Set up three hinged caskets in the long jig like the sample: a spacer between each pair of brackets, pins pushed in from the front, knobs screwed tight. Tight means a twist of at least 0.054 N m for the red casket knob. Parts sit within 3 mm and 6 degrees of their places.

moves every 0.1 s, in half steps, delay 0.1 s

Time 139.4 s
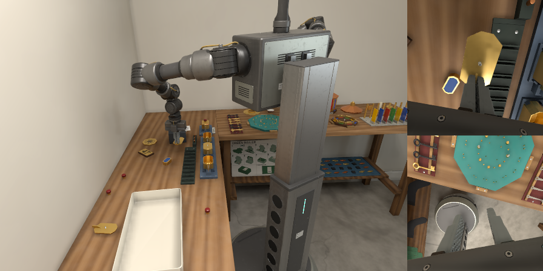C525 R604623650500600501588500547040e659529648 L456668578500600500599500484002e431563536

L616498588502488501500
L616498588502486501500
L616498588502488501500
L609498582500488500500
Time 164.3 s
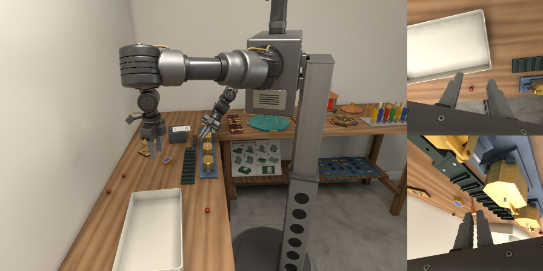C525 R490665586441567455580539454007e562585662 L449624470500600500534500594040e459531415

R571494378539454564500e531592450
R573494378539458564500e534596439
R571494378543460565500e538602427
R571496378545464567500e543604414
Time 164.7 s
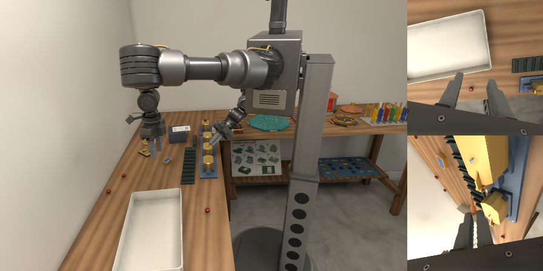C525 R505664560431551449561579496007e568602654 L449624470500600500534500594040e459531415

R564500380546466568500
R553508384545470565500
R529526398541476558500
R503544416535482548500
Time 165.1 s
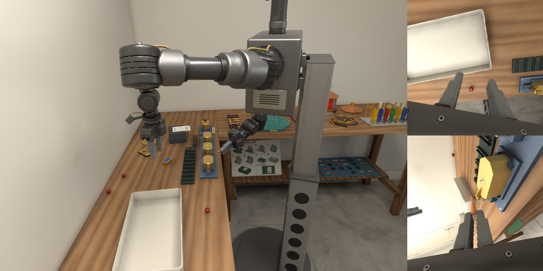C525 R515664541424537446526593527007e575620637 L449624470500600500534500594040e459531415

R477552446523490533500
R464550472514496518500
R467536491505498505500
R480522499
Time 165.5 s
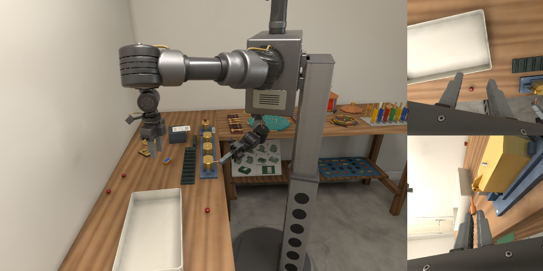C525 R512674528420527446500590544007e574629622 L449624470500600500534500594040e459531415

hold
hold
R501500498
hold
hold
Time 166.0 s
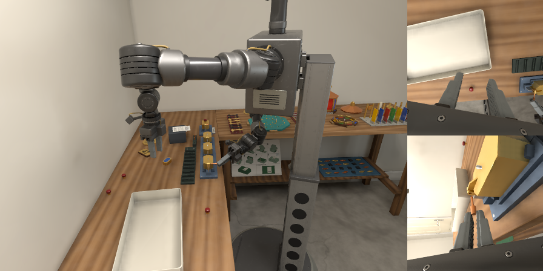C525 R510676528421527445500590544007e573629621 L449624470500600500534500594040e459531415

hold
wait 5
R499500502
R497498503
R493498504
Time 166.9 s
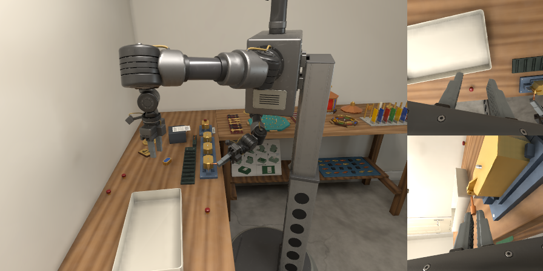C525 R510676528421527445500590544007e573629621 L449624470500600500534500594040e459531415

R491498502e487498501
R489498501
R488498499
R487498501 L500500500
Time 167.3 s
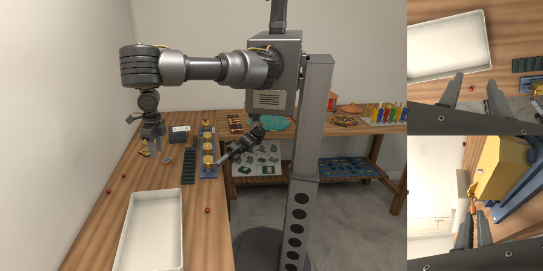C525 R509676529421527445500590544007e571629622 L449624470500600500534500594040e459531415

R487500501
R487500501499500502500
R487502501501500504500
R487502501500500506500
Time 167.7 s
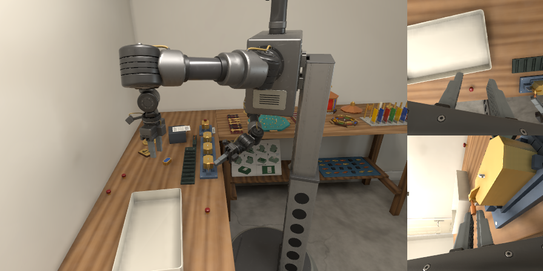C525 R506675529421526445500590544007e569629621 L449624470500600500534500594040e459531415

R487502501500500508500
R487500501499498510500
R492500500500498508500
hold
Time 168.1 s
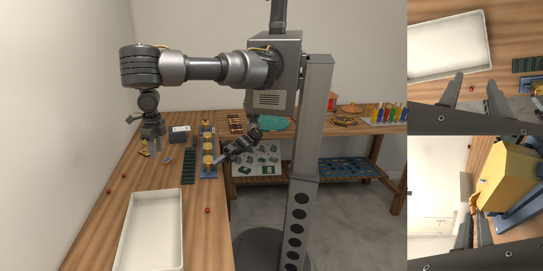C525 R504676529420523445495590544007e569629620 L449624470500600500534500594040e459531415

hold
hold
R500500500500500500510
R500500500500500500508
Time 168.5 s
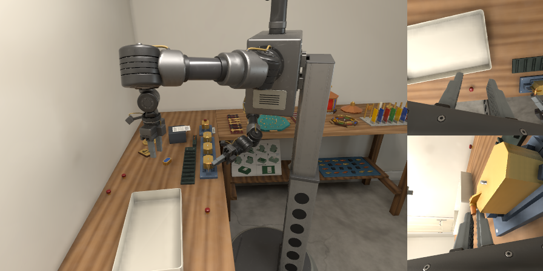C525 R504676529420521444493590544007e568629620 L449624470500600500534500594040e459531415

hold
hold
R504500501
R510502501
